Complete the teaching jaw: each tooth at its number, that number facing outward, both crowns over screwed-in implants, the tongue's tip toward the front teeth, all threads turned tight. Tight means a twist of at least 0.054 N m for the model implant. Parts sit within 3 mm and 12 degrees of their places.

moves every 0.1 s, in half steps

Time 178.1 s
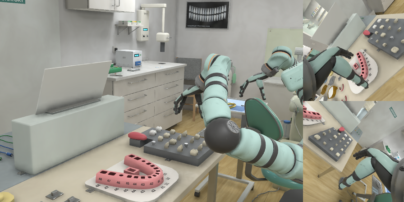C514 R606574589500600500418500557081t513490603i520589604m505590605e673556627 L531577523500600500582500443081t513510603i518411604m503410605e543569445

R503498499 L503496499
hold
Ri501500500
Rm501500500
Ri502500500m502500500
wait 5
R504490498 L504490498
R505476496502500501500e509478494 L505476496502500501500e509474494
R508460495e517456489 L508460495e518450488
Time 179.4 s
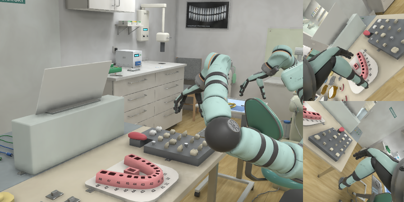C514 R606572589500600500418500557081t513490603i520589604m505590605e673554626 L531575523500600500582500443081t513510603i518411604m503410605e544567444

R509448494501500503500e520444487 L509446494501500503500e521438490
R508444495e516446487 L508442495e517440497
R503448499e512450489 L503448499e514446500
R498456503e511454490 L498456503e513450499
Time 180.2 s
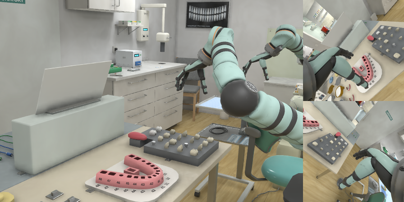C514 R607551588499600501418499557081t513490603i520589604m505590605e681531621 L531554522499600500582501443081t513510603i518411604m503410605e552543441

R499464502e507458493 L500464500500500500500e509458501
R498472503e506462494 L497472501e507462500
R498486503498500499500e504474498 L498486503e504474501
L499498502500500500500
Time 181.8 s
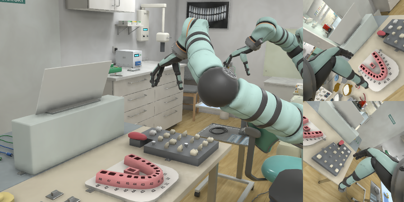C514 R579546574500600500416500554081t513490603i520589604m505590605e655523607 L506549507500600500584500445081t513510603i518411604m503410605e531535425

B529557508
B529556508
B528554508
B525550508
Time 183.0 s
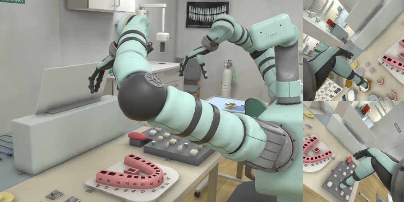C514 R535546547500600500414500551081t513490603i520589604m505590605e609523583 L465549476500600500586500449081t513510603i518411604m503410605e493534396

hold
hold
hold
hold
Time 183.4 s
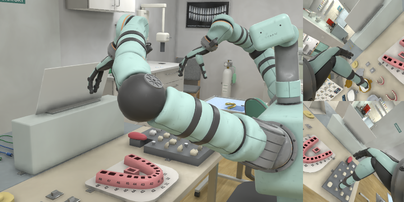C514 R534546547500600500414500551081t513490603i520589604m505590605e609523583 L464549476500600500586500449081t513510603i518411604m503410605e493535396

hold
hold
L509506482
L514518461
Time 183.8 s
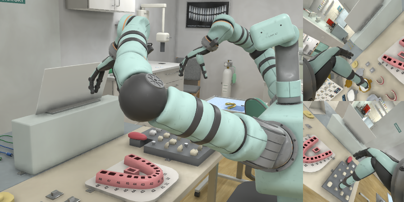C514 R535546547500600500414500551081t513490603i520589604m505590605e609523583 L465550475500600500586500449081t513510603i518411604m503410605e493535394

L520524444
L526530431
L529534423
L529538419
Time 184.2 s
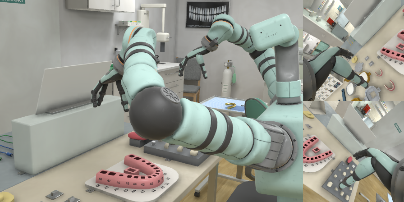C514 R535546547500600500414500551081t513490603i520589604m505590605e609523583 L469557460499600500586501449081t513510603i518411604m503410605e500538378

L530538417
L531538415
L530538417
L528538420
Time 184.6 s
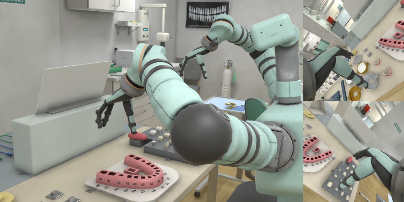C514 R534546547500600500414500551081t513490603i520589604m505590605e609523583 L476567442499600500586501449081t513510603i518411604m503410605e518541361

L525534428
L524528437
L520522451
L515514467e539510485
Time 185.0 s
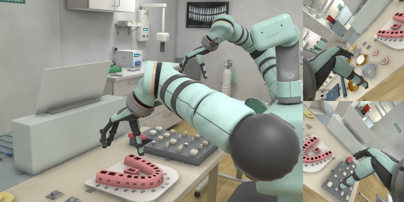C514 R535546547500600500414500551081t513490603i520589604m505590605e609523583 L480574428499600500586501449081t513510603i518411604m503410605e537541352

L507506483
L503500495
hold
hold
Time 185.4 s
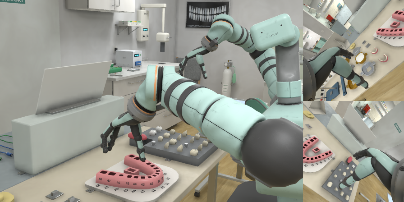C514 R534546547500600500414500551081t513490603i520589604m505590605e609523583 L481575426500600500586500449081t513510603i518411604m503410605e539543351

hold
hold
L504496498
L506494499
hold
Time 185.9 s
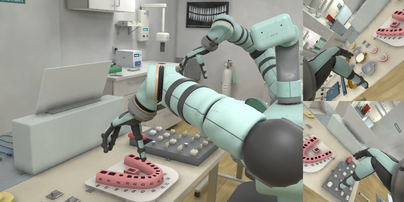C514 R534546547500600500414500551081t513490603i520589604m505590605e609523583 L481575425500600500586500449081t513510603i518411604m503410605e540543351

hold
hold
R503500499497500501500
R504506498491502499500
R506514494482506498500
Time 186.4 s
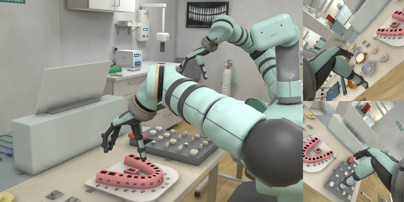C514 R535547546500600495414503552081t513490603i520589604m505590605e609524584 L481575425500600500586500449081t513510603i518411604m503410605e540543351

R507524490471510497500e511514509
R509532487459514497500e518518512
R513536480447520494500e520528518
R515536474434526491500e523534520
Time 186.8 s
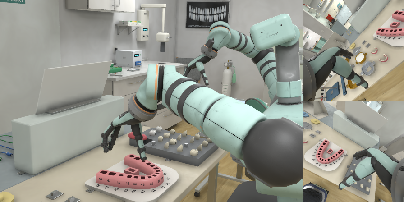C514 R536555541501592461422526557081t513490603i520589604m505590605e612528587 L481574425500600500586500449081t513510603i518411604m503410605e540542351

R515532469425536487500e530536520
R516524468414544482500e537538517
R514514468404554475500e544540517
R509500475394566469500e549540513
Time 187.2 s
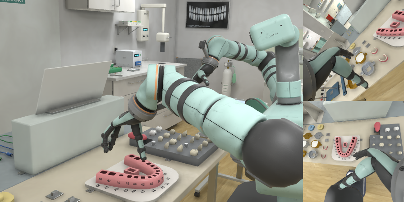C514 R538558532488548413451573547081t513490603i520589604m505590605e620536590 L481574426500600500586500449081t513510603i518411604m503410605e540543351

R502486487386574459500e557534508 L503496499
R493478507380582450500e560532503
R484476532375588442500e559530498
R478482560371592434500
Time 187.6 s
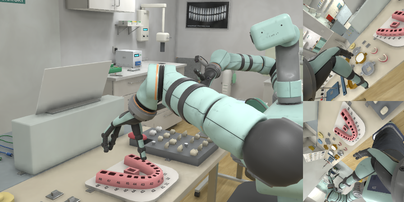C514 R534552536435481427498597477081t513490603i520589604m505590605e633543591 L481574426500600500586500449081t513510603i518411604m503410605e540543351

R476498585367594430500
R480518607365594426500
R493542620365596426500
R510566624367596430500
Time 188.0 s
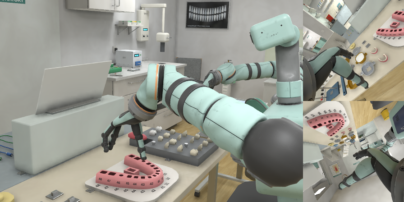C514 R529559564401498511489528405081t513490603i520589604m505590605e646544587 L481574426500600500586500449081t513510603i518411604m503410605e540543351

R529584620368598435500
R549598608375598439500
R567604592385596446500
R582604573396596451500
